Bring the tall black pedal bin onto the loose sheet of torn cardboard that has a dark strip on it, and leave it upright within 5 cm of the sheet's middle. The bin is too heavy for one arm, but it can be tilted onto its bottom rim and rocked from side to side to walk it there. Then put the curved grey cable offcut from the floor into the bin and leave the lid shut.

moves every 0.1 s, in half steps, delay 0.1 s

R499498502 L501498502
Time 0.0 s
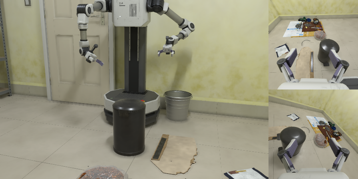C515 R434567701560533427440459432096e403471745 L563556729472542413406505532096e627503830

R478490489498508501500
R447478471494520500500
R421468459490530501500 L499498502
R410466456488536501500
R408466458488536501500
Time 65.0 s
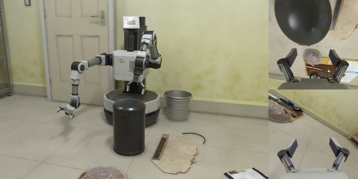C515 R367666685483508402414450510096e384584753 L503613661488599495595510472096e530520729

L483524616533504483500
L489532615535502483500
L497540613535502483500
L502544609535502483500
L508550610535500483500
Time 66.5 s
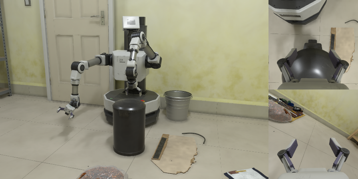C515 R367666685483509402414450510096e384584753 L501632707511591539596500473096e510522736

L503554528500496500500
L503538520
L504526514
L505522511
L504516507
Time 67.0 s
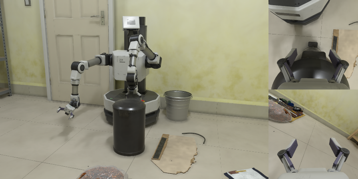C515 R367666685483509402414450510096e384584753 L502644713511591539597499475096e507528733

L502508506
hold
hold
L502498499498500501460
L502498499500500500460
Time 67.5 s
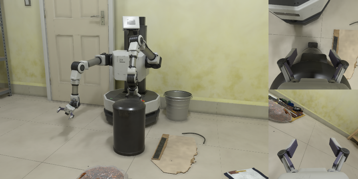C515 R367666685483509402414450510096e384584753 L502645713511591539597499475095e506529733

L500498500500500500460
L500500500500500500460
L500502500499500502490
L500500500501500502490
L500500500501500502490
hold
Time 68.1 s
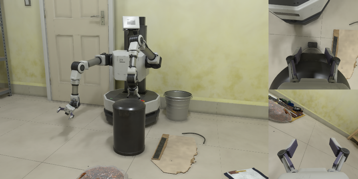C515 R367666685483508402414450510096e384584753 L503645713511591539597499475072e506528733

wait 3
L498458492
L495416483502500499500
L492388469502500501500
L489388457504500501500
L485396442506500500500
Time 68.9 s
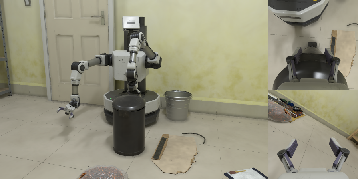C515 R367666685483508402414450510096e384584753 L502632711511591541597499475072e508522738

L482408430508500500500
L480424416512500499500
L479442406516502498500
L491460405518512497500
L509476417516522498500
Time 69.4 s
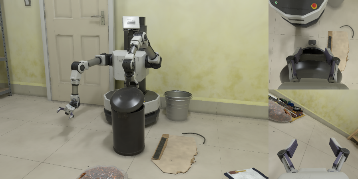C515 R367666685483509402414450510096e384584753 L497610692515585550596498474072e514529728

L526488441510530499500
L536496464505532503500
L541500477501536504500
L542504479501536504500
L544510480501536504500
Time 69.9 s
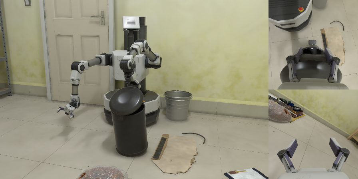C515 R367666685483508402414450510096e384584753 L503607681529582550587498451072e515537723

L546522488501532504500
L554548508499526504500
L559572528497516505500
L560584540496508507500
L555586545494504510500
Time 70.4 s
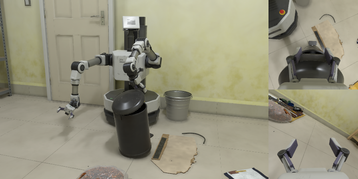C515 R367666685483508402414450510096e384584753 L516616681540583539572498430072e518532724

L552590548492502510500
L548590549491500513500
L548588547489500513500
L545580546490500515500
L529550530492500510500
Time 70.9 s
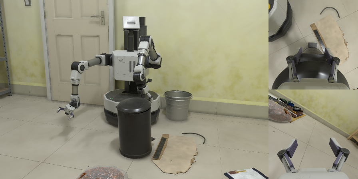C515 R367666685483508402414450510096e384584753 L529638692533589531570499429072e525529724

L510520514
hold
hold
R500498500 L502500506500502500520
hold
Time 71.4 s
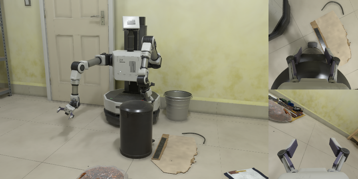C515 R367666685483509402414450510096e384584753 L532645695529591528571499430072e529529722

R501498502
hold
hold
L497498497500498500500
L493498496500496500460
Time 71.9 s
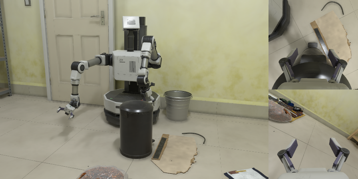C515 R367666685483509402414450510096e384584753 L533645696529591528571499429092e529529722

L493500496500496500460
L496500499501498502460
L498502501501500502460
R502498499 L500500500501500502490
L500500500501500502490
L498500501501500502490
hold
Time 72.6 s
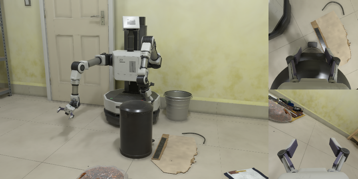C515 R367666684483508402414450510096e384584753 L532645695529591529572499431072e528530722

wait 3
L528512528492500508500
L552522555482496517500
L559526573480488520500
R500498500 L541524570486480516500
L514518554492470508500
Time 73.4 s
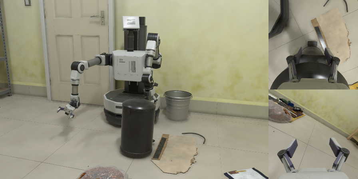C515 R367666685483508402414450510096e384584753 L538647702519596519574499433071e540524724

R499498502 L495512536499464502500
L483506521502462501500
L480506518502464501500
L479506516502464501500
L477506516502464501500
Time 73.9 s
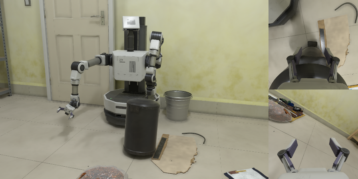C515 R367666685483508402414450510096e384584753 L537648710510598519591499459070e543521725

R502498499 L477506514502462501490
L476506512501460502500
L478506510501460502490
L477504506501462502460
L480498503501470502460
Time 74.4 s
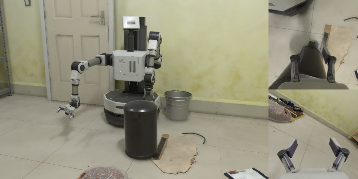C515 R367666685483509402414450510096e384584753 L531649712504598522599499486059e540522725

L490498501500484500460
L498500499500496500476
L500500500
hold
L500496500500500500540
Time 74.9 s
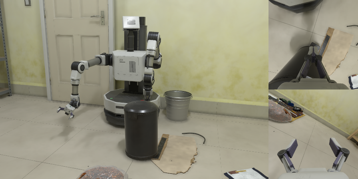C515 R367666685483509402414450510096e384584753 L529649713501597522600499499000e538522725

L501478496502506499540
L502452491504516499540
L504434482506524498540
L504432476506528498540
L503444466508528500540
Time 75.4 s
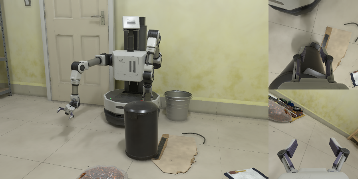C515 R367666685483508402414450510096e384584753 L529640710504597525599499488057e539516730

L504456460508530500531
L503472450510532497500
L505480441510532497500
L505488432508530498500
L507492432506526498500
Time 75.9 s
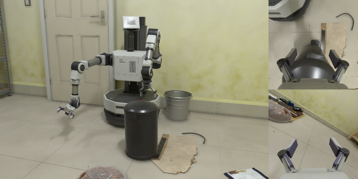C515 R367666685483509402414450510096e384584753 L530631700511595529594500465096e538517730

L504496453504518499500
L503498479
hold
hold
hold
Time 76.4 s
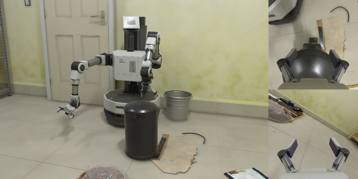C515 R367666685483509402414450510096e384584753 L530630690516594531589501454096e537522726

hold
L502518508499502498500
L502536516499502496500
L501546520498502494500
L501544520
L504536515498502499500
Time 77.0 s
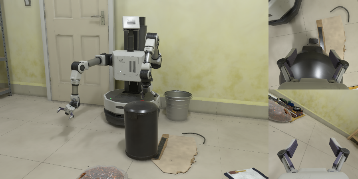C515 R367666685483509402414450510096e384584753 L531637693519594530588498453096e534525724

L505528511
L506522509
L504520507
L503514505
hold
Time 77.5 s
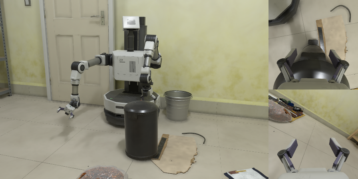C515 R367666685483509402414450510096e384584753 L532644695519594529588497452096e534528722

hold
L500498500500500500460
L500498500500500500460
L501498502500500500460
L501498502500500500460
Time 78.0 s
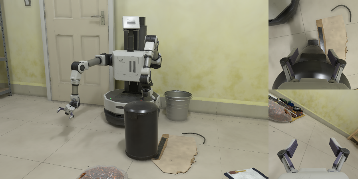C515 R367666685483509402414450510096e384584753 L532644695519594529588497452080e534528722

L501500502500500500490
L501500502500500500490
L501500502500500500490
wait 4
L495460495
L489420489502500499500
L481394476502500499500
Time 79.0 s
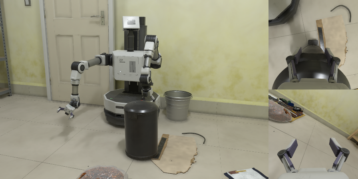C515 R367666684483509402414450510096e384584753 L532643695519594530588497452073e534527723

L477394467504500499500
L474402455504500499500
L473408443506500498500
L472424427510500497500
L473442414515502496500
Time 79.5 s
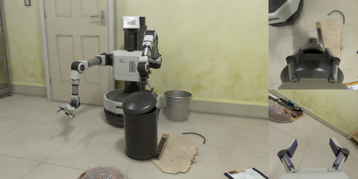C515 R367666685483508402414450510096e384584753 L527618687520592534588498452073e533520728

L475460407517508493500
L482472410514518492500
L500486432509528494500
L519496454503532497500
L529500468500534500500
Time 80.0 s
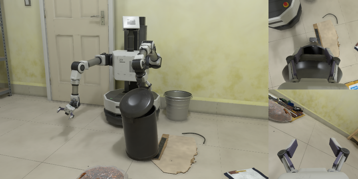C515 R367666684483509402414450510096e384584753 L522608667529586543583500444072e528539717

L531504469498534501500
L534508470498534501500
L538518478501532502500
L550540493499526502500
L561566511497518505500
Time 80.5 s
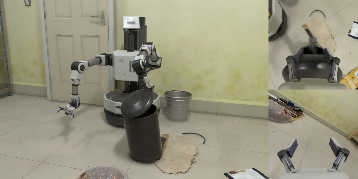C515 R367666685483508402414450510096e384584753 L532610659541586530559500420072e530540716

L562580525498510507500
L560584530496504507500
L554586533496502509500
L551588536495500512500
L549586537493500514500
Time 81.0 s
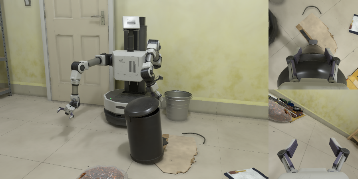C515 R367666685483508402414450510096e384584753 L546627665539589524553499415072e539536716

L547582535493500514500
L529550523496500509500
L511520511499500504500
hold
R500498500 L501498502
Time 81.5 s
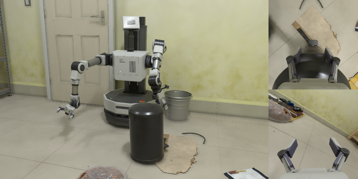C515 R367666685483509402414450510096e384584753 L554643671533593518553498415072e548536715

hold
L501498502503498503516
hold
hold
R501498502
L498500499500498500500
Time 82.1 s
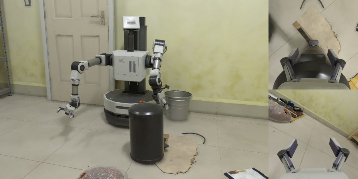C515 R367666684483509402414450510096e384584753 L555643671532593519553499415088e549536715

L493500496498498499500
R500498500 L493500496495500497500
hold
L498498501
hold
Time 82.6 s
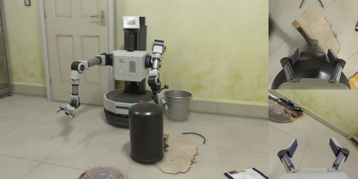C515 R367666685483509402414450510096e384584753 L553643670533593517554497416088e547537715

L500498500500500500460
L500498500500500500460
L501498502500500500460
L501500502500500500460
L501500502500500500490
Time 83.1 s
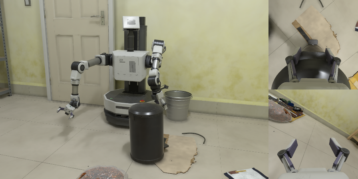C515 R367666685483508402414450510096e384584753 L553643670533593518554497416074e547536715

L501500502500500500490
L500500500500500500490
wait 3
L501500502
hold
hold
L509502504499500502500
L516504506498500507500
L528508511496500509500
L536510517496500509500
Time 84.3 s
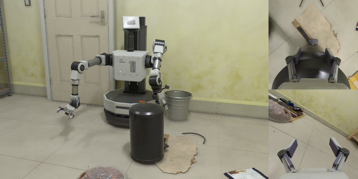C515 R367666685483509402414450510096e384584753 L554643670530594517554498416074e549536715

L547512523495500514500
R500498500 L557512526494500516500
L563514535493496519500
L556516541493490519500
L533514539495476514500
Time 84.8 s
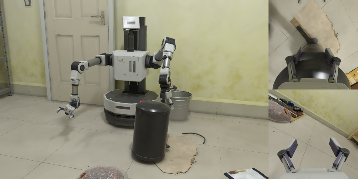C515 R367666685483508402414450510096e384584753 L567645676515598510556499417074e573532721

L509512533500466506500
L493508527502462501500
L486508524502462501500
L483508523502462501500
L483506521502462501500
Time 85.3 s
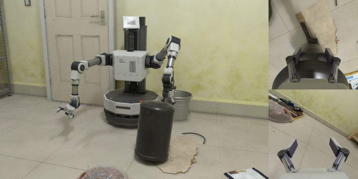C515 R367666684483508402414450510096e384584753 L566646682510599511577500436074e577531723

L482506519504464501500
L480506518504464501500
L478508518502464501500
L478508518502462501500
L479508516502464501500
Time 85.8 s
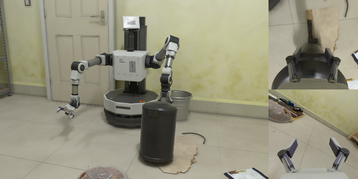C515 R367666684483508402414450510096e384584753 L561646685506599514593500464073e575530723

L478508512502464501500
L476508511502464501500
L476508511503462503500
L476508511501462504500
L475508509501464504500
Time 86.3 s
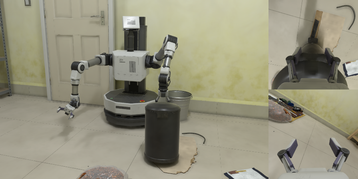C515 R367666685483508402414450510096e384584753 L555645686501599515600500499073e571529722

L474508505501464504500
L474508503503464503500
R502498499 L474508503501464504500
L476508502501462504500
L475510498501462504500
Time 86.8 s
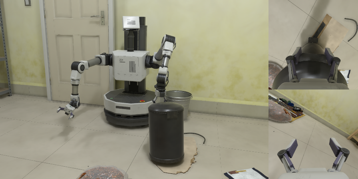C515 R367666684483508402414450510096e384584752 L549645685496599514595499531073e567528722

L474510496501462504500
L476510494499464504500
L478508494499464504460
R501498502 L477508492499464504500
L477508490501462502500
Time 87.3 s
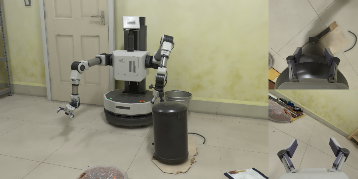C515 R367666684483509402414450510096e384584752 L544645683491599512580500560071e564528721

L478510487499464502500
L480510487499464502500
L481510484499464502500
L481510482499464502500
L482510480499466502500
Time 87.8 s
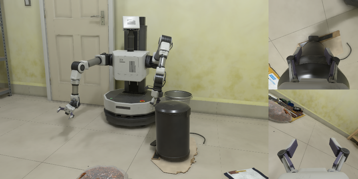C515 R367666685483508402414450510096e384584753 L540645679488599510559499581071e561529720

L484510479497466503500
L487510474497466503500
L491506473499464502460
R500498500 L493504475501462502464
L500502475501462502500
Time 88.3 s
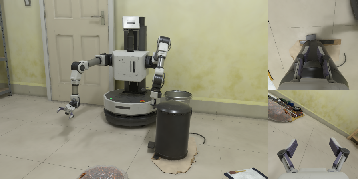C515 R367666685483509402414450510096e384584753 L536646674485599505532500595025e558530719

L521496478501468510500
R502498499 L547488481503476518500
R501496502 L566484483502486522500
L571484485502492524500
L563486489502498522500
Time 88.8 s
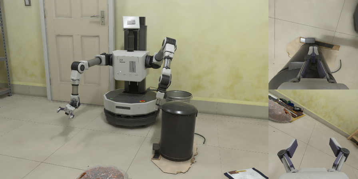C515 R367666685483508402414450510096e384584753 L546644669472596503511501599000e573534720

R500498500 L494500502499500498500
hold
hold
L501498502
hold
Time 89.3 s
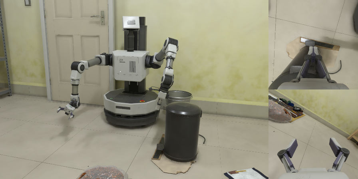C515 R367666684483508402414450510096e384584752 L546644669472596502511501599000e572534720

R501500502 L501498502500502500540
L500496500502512493540
L498492499505524486540
L495488497507532481540
R500498500 L495488497509534479540
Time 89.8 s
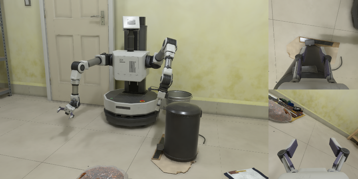C515 R367666685483509402414450510096e384584753 L545643669478597507521498598044e569534719

L497490497509536479529
L497490497507536480500
L499490496507536480500
L499490496507534480500
L499490496509534479500
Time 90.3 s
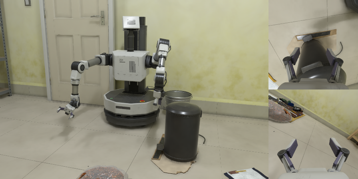C515 R367666685483509402414450510096e384584753 L545641668500599517548485586082e557534716

L501490496509534479500
L501490496508536477500
L503494495507536480500
L503494495507536480500
L505492495507534480500
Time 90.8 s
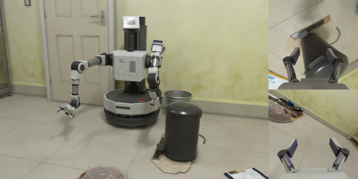C515 R367666685483509402414450510096e384584753 L545639666523595521567470567082e546537715

L507492496508534477500
L507494494507534480500
L509496494507536480500
L509496494507536480500
L511496493509536479500
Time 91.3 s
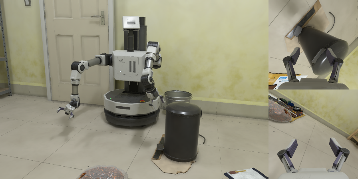C515 R367666685483509402414450510096e384584753 L547638664547587516578451540082e536540715

L511496493509534479500
L511496493507534480500
L511496493506536478500
L513496493507536480500
L513498493507536480500
